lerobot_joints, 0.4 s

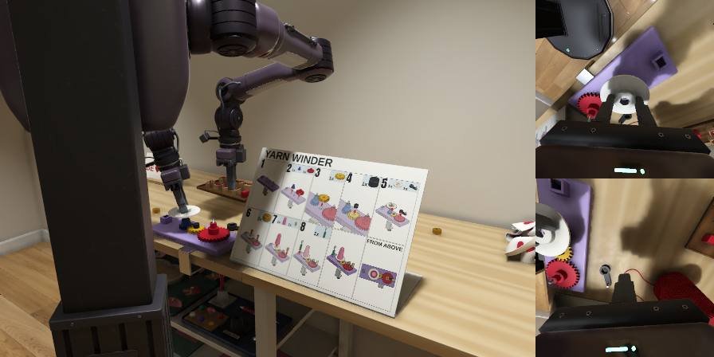R joints 71 50 -93 95 -74 -13 -109, 456 -242 118, -1 0 -100, 89 -45 -1, 0. L joints 83 3 -119 91 -47 -7 -94, 373 -97 92, 0 -24 -97, 100 0 0, 38. Torso joints 853. Base. Camera -717 -160 482, 95 -16 -28, -17 -99 -2
{"right_j1.pos": 71.3, "right_j2.pos": 49.8, "right_j3.pos": -93.0, "right_j4.pos": 95.0, "right_j5.pos": -73.8, "right_j6.pos": -13.1, "right_j7.pos": -109.3, "right_grip.pos": 0, "left_j1.pos": 82.9, "left_j2.pos": 3.0, "left_j3.pos": -118.6, "left_j4.pos": 91.2, "left_j5.pos": -46.9, "left_j6.pos": -7.5, "left_j7.pos": -93.6, "left_grip.pos": 34, "t1.pos": 852.7, "forward.pos": 0.0, "left.pos": 0.0, "turn_left.pos": 0.0}

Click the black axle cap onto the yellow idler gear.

{"right_j1.pos": 71.3, "right_j2.pos": 49.8, "right_j3.pos": -93.0, "right_j4.pos": 95.0, "right_j5.pos": -73.8, "right_j6.pos": -13.1, "right_j7.pos": -109.3, "right_grip.pos": 0, "left_j1.pos": 81.7, "left_j2.pos": 2.4, "left_j3.pos": -119.4, "left_j4.pos": 89.7, "left_j5.pos": -45.9, "left_j6.pos": -7.7, "left_j7.pos": -94.3, "left_grip.pos": 25, "t1.pos": 852.7, "forward.pos": 0.0, "left.pos": 0.0, "turn_left.pos": 0.0}
